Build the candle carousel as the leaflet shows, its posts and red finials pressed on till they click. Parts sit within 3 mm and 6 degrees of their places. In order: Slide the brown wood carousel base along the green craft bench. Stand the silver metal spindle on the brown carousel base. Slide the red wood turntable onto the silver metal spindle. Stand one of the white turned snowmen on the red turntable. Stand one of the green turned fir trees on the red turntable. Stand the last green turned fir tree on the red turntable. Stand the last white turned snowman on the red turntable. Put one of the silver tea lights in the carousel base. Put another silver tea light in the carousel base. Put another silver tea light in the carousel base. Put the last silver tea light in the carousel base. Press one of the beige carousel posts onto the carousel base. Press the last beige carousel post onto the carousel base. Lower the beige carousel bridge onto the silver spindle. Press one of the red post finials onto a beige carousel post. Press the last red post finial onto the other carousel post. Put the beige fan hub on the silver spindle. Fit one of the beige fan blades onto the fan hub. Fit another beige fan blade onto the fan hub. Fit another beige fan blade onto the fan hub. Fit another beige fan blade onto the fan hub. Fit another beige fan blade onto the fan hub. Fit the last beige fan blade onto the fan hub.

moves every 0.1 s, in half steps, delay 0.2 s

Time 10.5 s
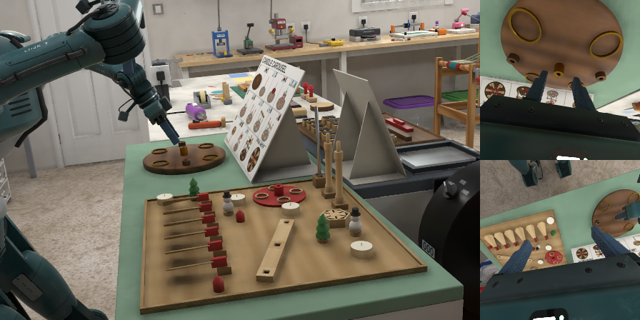C517 R437537547500600500486500599110e448513479 L451596617547588506487500599045e366530657

L520532502
L515528502
L513524501
L512522500
L507514499
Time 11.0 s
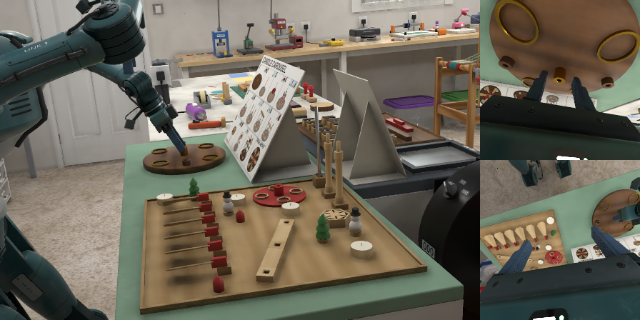C517 R437537547500600500486500599110e447513479 L455604617547588505487501599045e372531656

hold
hold
L500498500500500500464
hold
hold
hold
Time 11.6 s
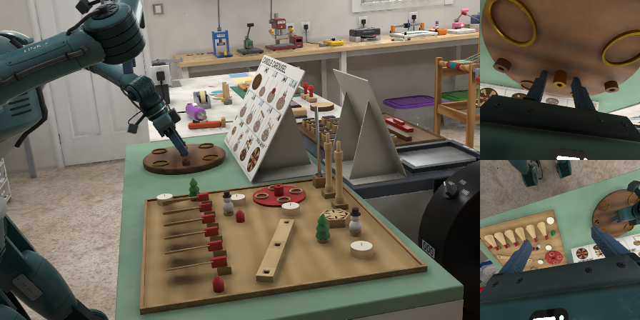C517 R437537547500600500486500599110e447513479 L456605617547588505487501599036e374531656

hold
hold
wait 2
L500482500
L501464494
L507452463
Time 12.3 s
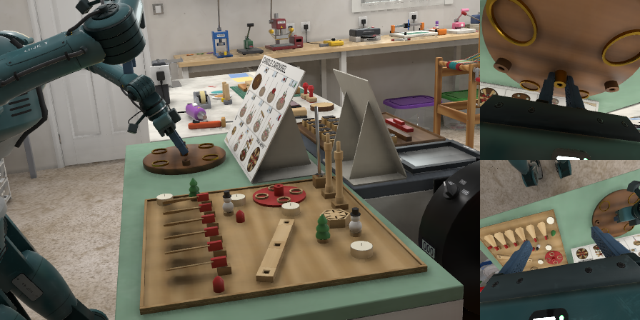C517 R437537547500600500486500599110e447513479 L456605617547588505487501599020e373531656

L509456431
L512470408
L515486400e585480472
L514496398e592482462
L513500399498504499500e590486454
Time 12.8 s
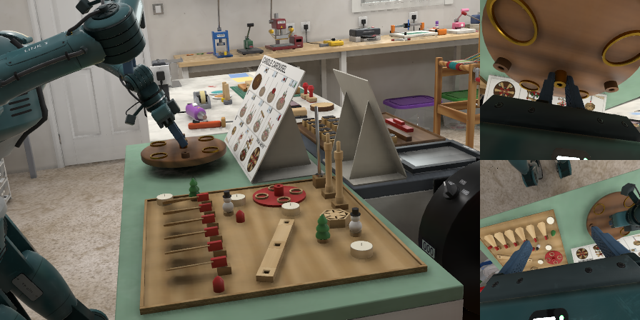C517 R438537547500600499486501599110e447513479 L458597602547588506486501599020e387527651

L513508404e587496448
L511516415e579508446
L505524441e555510460
L502524471501502498500e529512477
L499514493
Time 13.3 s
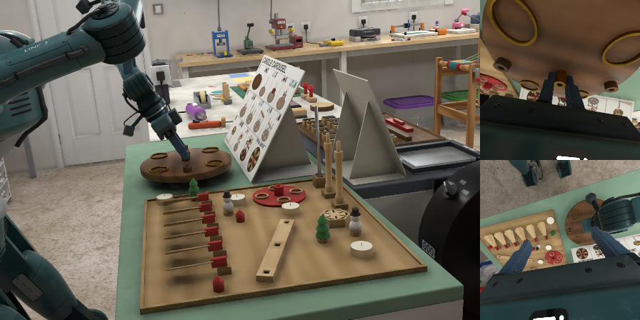C517 R438537547500600500486501599110e448512479 L461600577546588505488501599020e409526638

L498502499
hold
hold
L499498502
L501502503501498498500
L502506501
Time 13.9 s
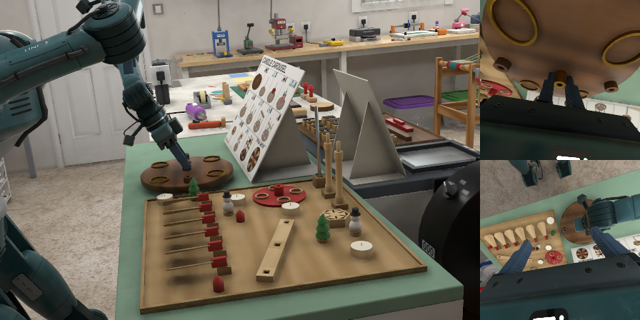C517 R438537547500600500486500599110e448512479 L462603574547588505488501599020e410528637

L501506498
L498504499
L497504501
hold
hold
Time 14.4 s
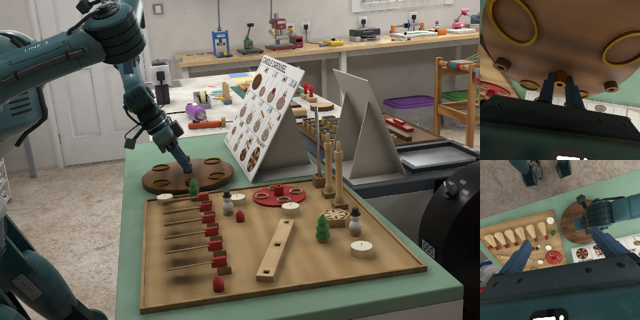C517 R438537547500600500486500599110e448512479 L462605575547588505487501599020e411529637

hold
L498502499500500500518
hold
hold
L500502500
hold
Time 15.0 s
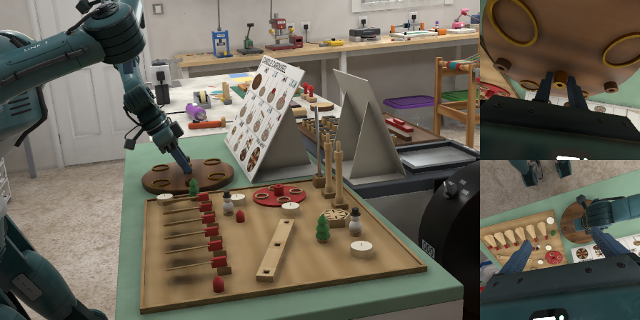C517 R437537547500600500486500599110e448512479 L462606575547588505487501599036e411529637

hold
hold
hold
R515492497501500498500e496484491 L489480499
R536488497502498497460e493470480 L479458500498498499500
R560508495503496490460e494466467 L477444512486478497500
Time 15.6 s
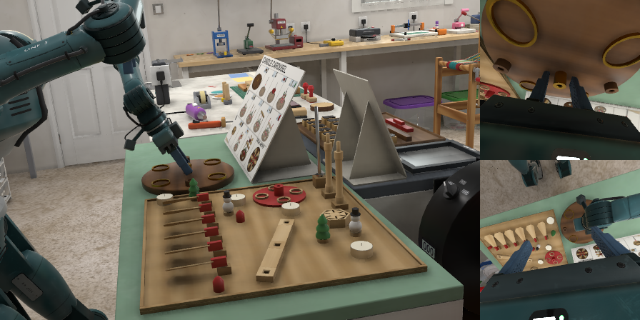C517 R439536547501600500486500599110e447511478 L461604575547588505487501599038e410529637

R582536493507496483460e496470454 L484442525472456496500
R592552492509494480460e496478450 L489450533463444496500
R594556491509494475460e502500460 L489460535461438496500
R594558491508494473460e508520465 L491466536459436495500
R593558493509492471465 L494470536459436495500
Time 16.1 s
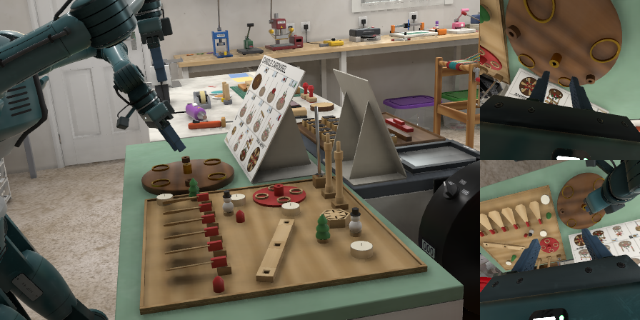C517 R460546545516599506482497598069e446506468 L456591581549587502451526583038e398526646

R593558493509492471500 L492474535458436497500
R594558491510492469500 L493474533457436499500
R593558493510492469500 L493476533457436499500
R593556493510492466500 L494476531457436499500
R593556493510492466500 L494476531457436499500e450500516
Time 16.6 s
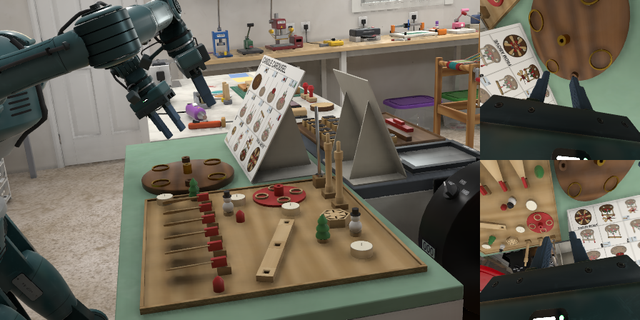C517 R485561543540590516473495596034e449515460 L454583590551586497417550526038e383529653

R593556493509492468500 L494476531456438501500
R593556493508494470500 L494476531455438502500
R592554492508494470500 L493476533455438502500
R592554492507494472500 L493476533455438502500
R591556494506496473500 L493476533454438504500
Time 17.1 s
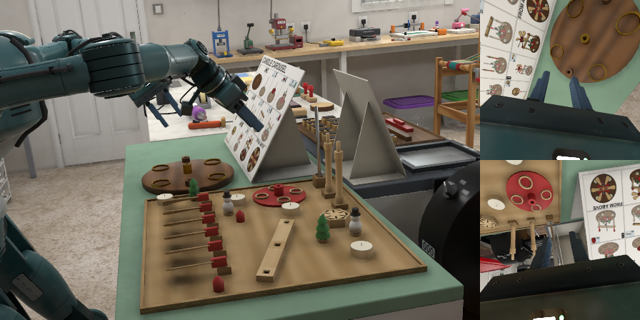C517 R510576541562574526465497594034e450527456 L453576599553584492422545456038e370530656

R586556498505496475500 L495476534454438504500
R580552501505496480500 L494474536454438504500
R560540504502498488500 L493472537453438506500
R537526507 L491468541452440508500
R517512507 L491466545452440508500
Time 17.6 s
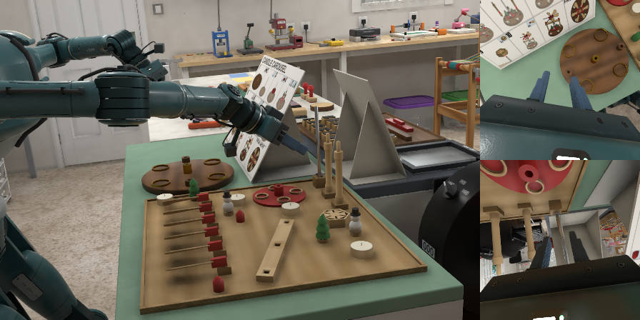C517 R532590540574560531461500592034e451539462 L451569608556582487463511408038e358532657

L489462551457444508500
L490456563472464505500
R500500500 L489456572
L500476557
L511498534
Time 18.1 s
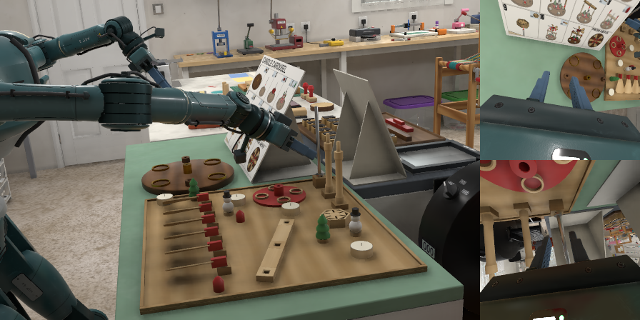C517 R534591541574560531461500592034e451540464 L448558624557580483500479402038e347533656

L511506513
L504504505
hold
hold
R513508510501500498500
R525516516
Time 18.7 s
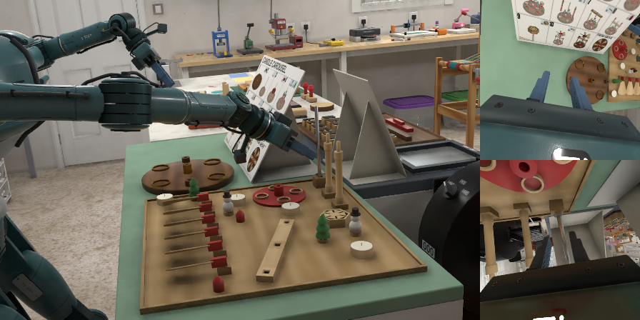C517 R534591541574559531461500592034e451540464 L450558629557580483500480402038e348533656

R527520517
R523518513502498501500
R520516509
R518514508
R510510506
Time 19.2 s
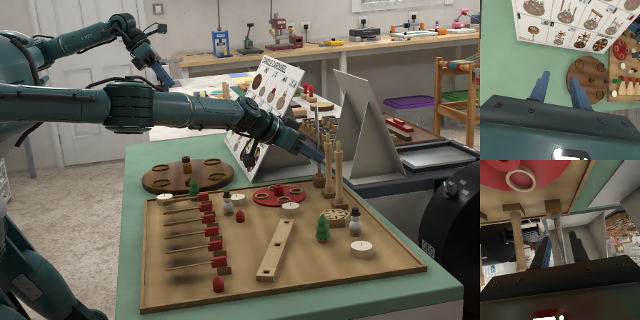C517 R540595544574559532461499592034e450544473 L450558629557580483500480402038e348533656

hold
hold
R501498498501500498466
hold
hold
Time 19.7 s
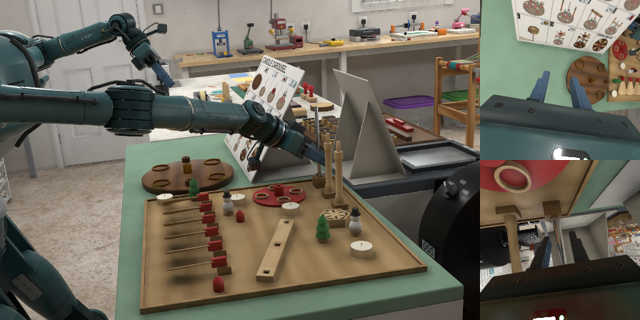C517 R542597545574559532461499592034e450545475 L450558629557580483500480402038e348533656

hold
hold
hold
R498500503500500500500
hold
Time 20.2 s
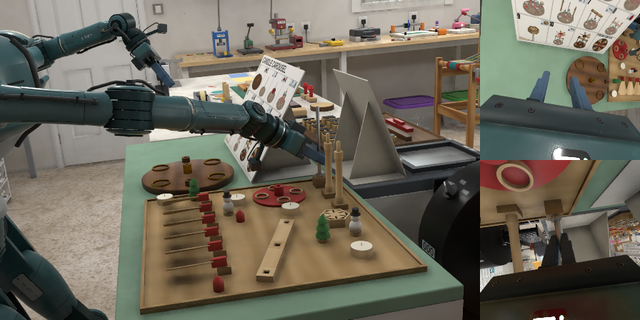C517 R542597545575558532461499592007e450545475 L450558628557580483500480402038e348533656

hold
R499482502
R499464502
R496448503
R485446506
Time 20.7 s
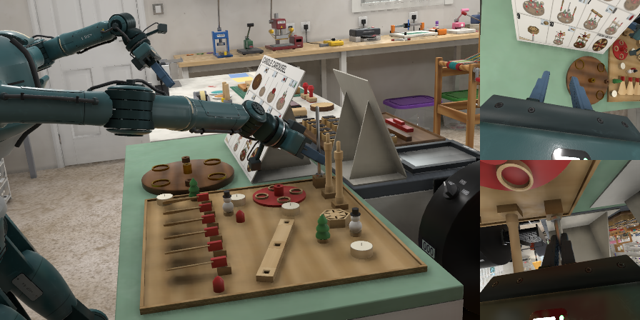C517 R542594545575558532461500592007e450543474 L450558629557580483500480402038e348533656

R455452518
R424464529
R405478538
R397490541
R396496542
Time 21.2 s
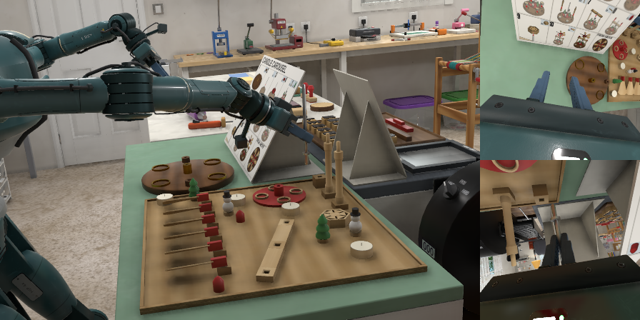C517 R530583549575558532461500592007e451535468 L450558629557580483500480402038e348533656

R396496542
R395496544
R395496544
R396496542
R396496542
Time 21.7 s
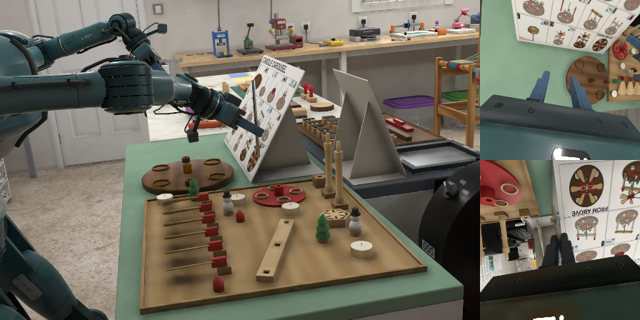C517 R502581561575558532461499592007e451534470 L450558629557580483500480402038e348533656

R395496544
R396498542
R399504542
R408514538
R435524526501500498500
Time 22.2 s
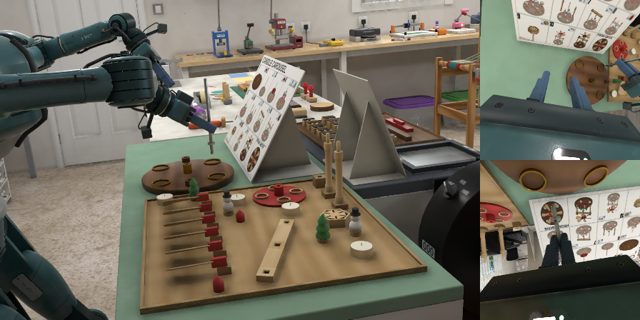C517 R474580572575558532461499592007e449533484 L450558629557580483500480402038e348533656

R464530514
R487520507
hold
hold
R501506498
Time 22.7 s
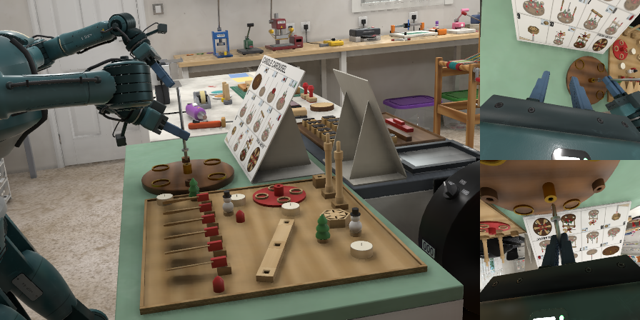C517 R461585577575557532461499592007e447537491 L450558629557580483500480402038e348533656

R501512498
R501514498
R500514500
R500518500
R500522500e498520499
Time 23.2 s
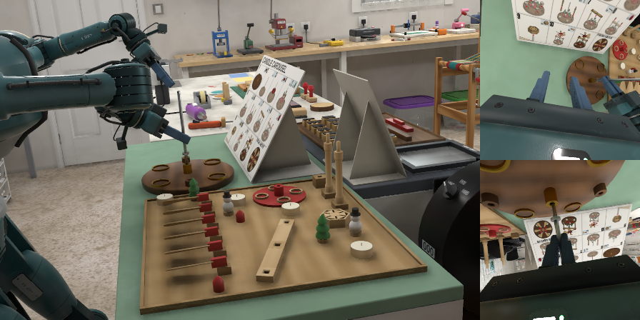C517 R461588577575558532461499592007e447538491 L450558629557580483500480402038e348533656

R502526501
R500526500500500500500
R499516502
hold
hold
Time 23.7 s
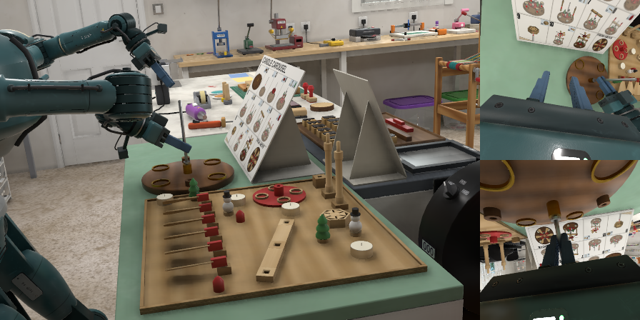C517 R461593577575557532461500592007e447542491 L450558628557580483500480402038e348532656

R500504500499500502519
hold
hold
hold
hold
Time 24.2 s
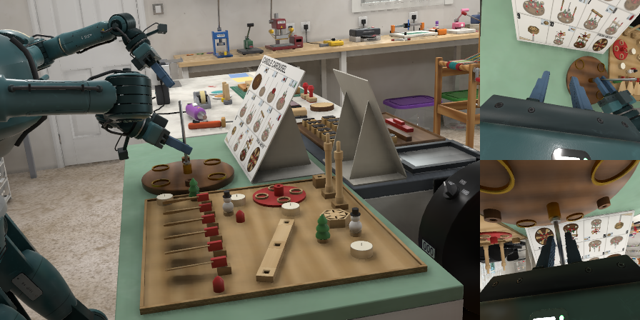C517 R461594577575558532461500592026e447542491 L450558629557580483500480402038e348532656

hold
hold
hold
R485488494
R471474482500500500516
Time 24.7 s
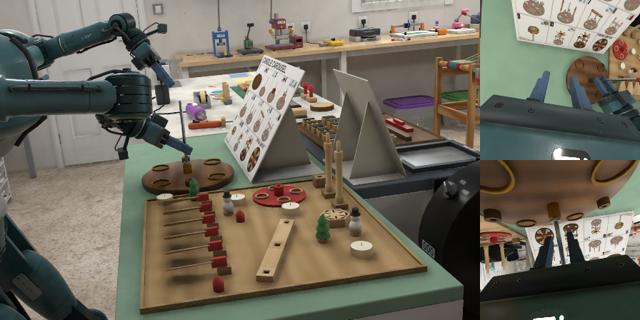C517 R461594577575558532461500592026e447542491 L450558629557580483500480402038e348532656

R482466458499500502500
R504468436498500503500
R527484419499500506500
R543504412498500508500
R553512410495500509500
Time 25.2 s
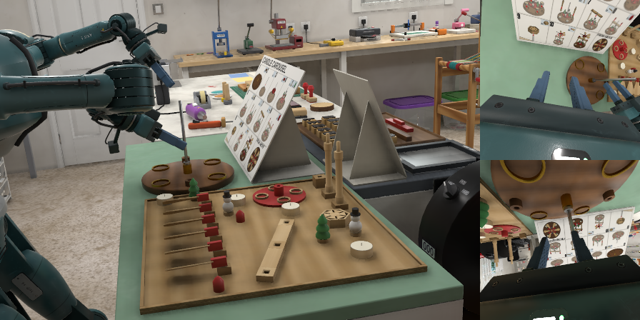C517 R460587564573560532461500592042e450536479 L450558629557580483500480402038e348532656

R557514415494500510500e502496402
R566514423495502513500
R574516429496502511500
R583514439494500510500
R586514445494500510500
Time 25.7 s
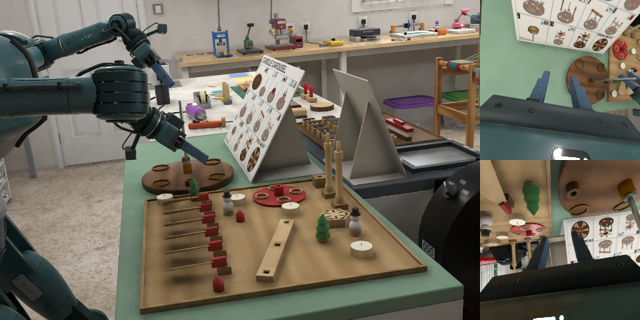C517 R477591542567568529461499592042e450534453 L450558629557580483500480402038e348533656

R589512451496500511500
R591514457497500510500
R589518465496502507500
R581524474496502507500
R560526488
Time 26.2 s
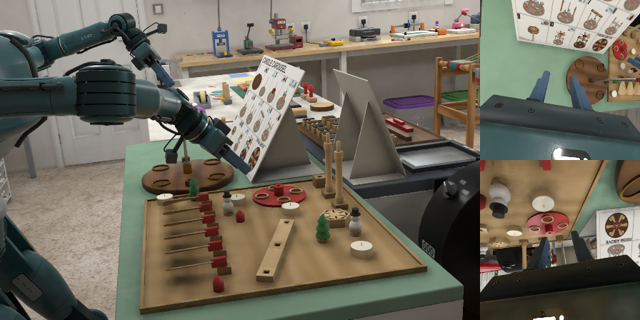C517 R501595529561575525462500592042e449533445 L450558629557580483500480402038e348533656

R536524497
R516514500
hold
hold
hold
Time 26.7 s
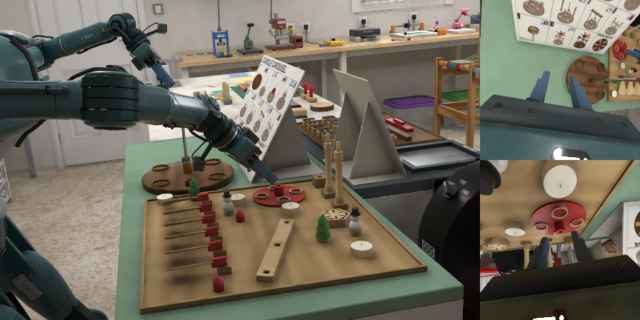C517 R510599528559577525462500592042e449535448 L450558629557580483500480402038e348533656

R509512505
R520526509
R522530510
R518524508
R515520506
R512520507
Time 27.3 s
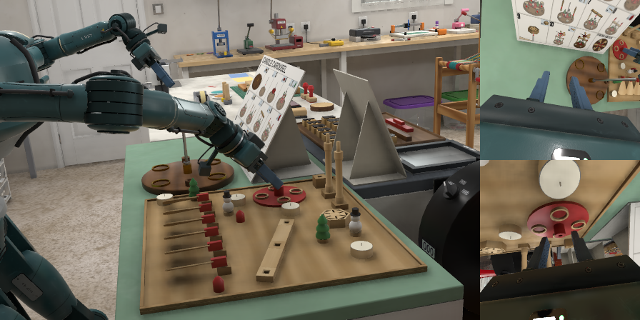C517 R514604529559577525462500592042e450539452 L450558629557580483500480402038e348533656

R509512505
hold
hold
R500500500500498500468
R500500500
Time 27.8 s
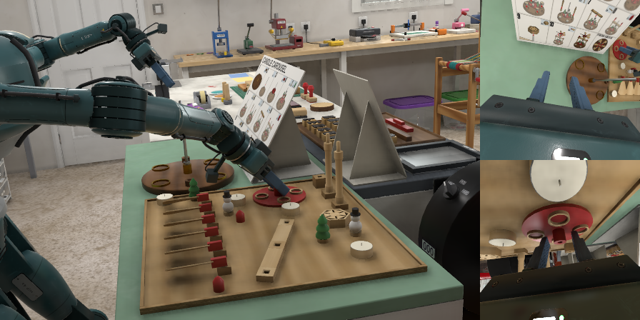C517 R516607530559577525462500592042e450540454 L450558629557580483500480402038e348533656

hold
hold
hold
hold
hold
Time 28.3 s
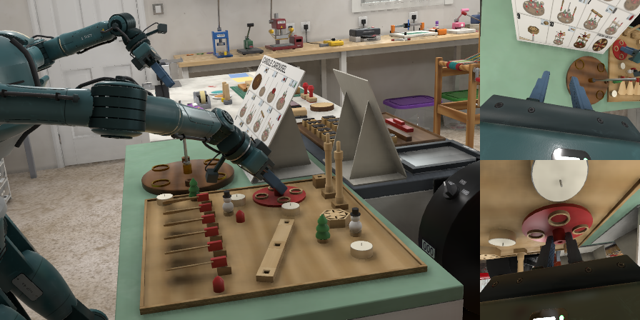C517 R516607530559577525461500592021e450540454 L450558629557580483500480402038e348533656

hold
R499480502
R493458505
R479436518500502500500
R462426531
R448424544
R439430551
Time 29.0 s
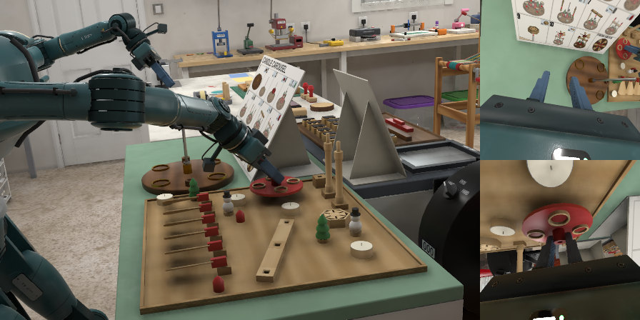C517 R513597533559577525462500592021e450534453 L450558629557580483500480402038e348533656

R436434553500502500500
R436432553
R437432552
R438432553501502503500
R438434553
